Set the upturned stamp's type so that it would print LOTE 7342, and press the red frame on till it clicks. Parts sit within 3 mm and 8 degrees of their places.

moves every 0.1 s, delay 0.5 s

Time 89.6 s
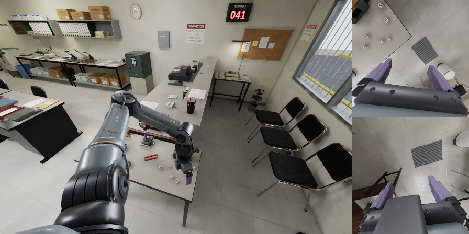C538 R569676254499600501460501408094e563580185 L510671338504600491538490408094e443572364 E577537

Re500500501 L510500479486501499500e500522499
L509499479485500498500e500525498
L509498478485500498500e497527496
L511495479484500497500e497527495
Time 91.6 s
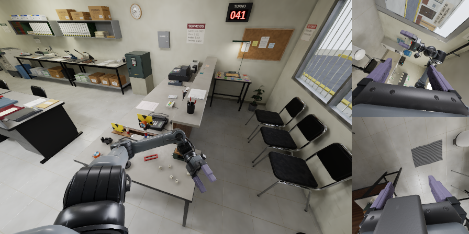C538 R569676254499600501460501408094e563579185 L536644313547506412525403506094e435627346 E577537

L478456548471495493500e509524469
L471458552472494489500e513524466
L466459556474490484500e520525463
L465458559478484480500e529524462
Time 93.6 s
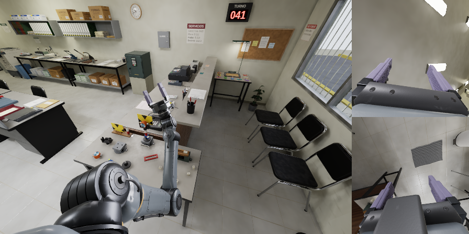C538 R569676254499600501460501408094e563579185 L464571405453421539419557518094e491652300 E577537

L467523499485489475500e529451519
L472528498485491475500e523451518
L478532497484493475500e519450516
L485534496484495475500e515450515
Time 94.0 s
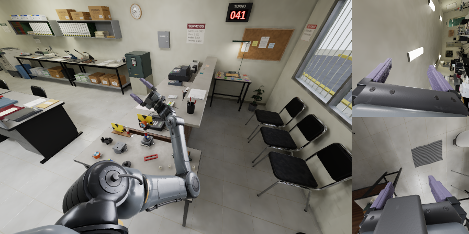C538 R569676254499600501460501408094e563579185 L444572408420450533443581485094e509637309 E577537

L491537496484497475500e510450516
L497537495484499474500e506450514
L504537495485500474500e503448513
L511536495486502474500
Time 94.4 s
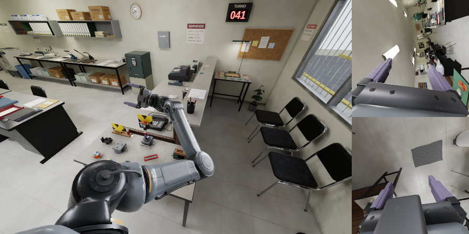C538 R569676254499600501460501408094e563579185 L429583407404491526481588458094e521616318 E577537

L517535494486504474500
L521532494487505474500e493453510
L526528495488506475500e489452509
L529524494489507475500e487455508
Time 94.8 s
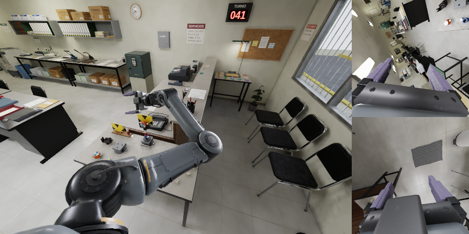C538 R569676254499600501460501408094e563579185 L426600405408535519515575436094e526594324 E577537

L532519494491508476500e485459507
L532515495492508477500e483461506
L532509496494508478500e481464506
L530504497495508479500e479465505
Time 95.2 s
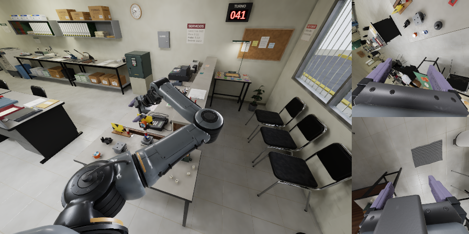C538 R569676254499600501460501408094e563579185 L433613403427567514534553423094e525573329 E577537

L528501497496507481500e478466504
L524498498497507482500e477469503
L522495498498507483500e476471503
L520493499499506485500e477474502
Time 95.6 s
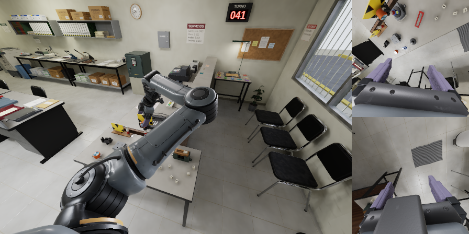C538 R569676254499600501460501408094e563579185 L449623400462592508539524411094e518554332 E577537

L518492499499505486500e477477501
L516492499500505487500e476479501
L515491500500506487500e477480501
L514491500500505488500e477482501
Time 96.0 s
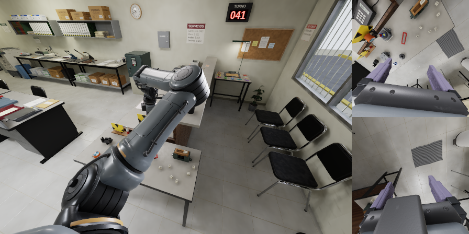C538 R569676254499600501460501408094e563579185 L461623399491599506532508406094e509539334 E577537

L513491499501505489500e478485500
L512491499501505489500e479487500
L511491499501504490500e479488500
L511491500501504491500e479489500
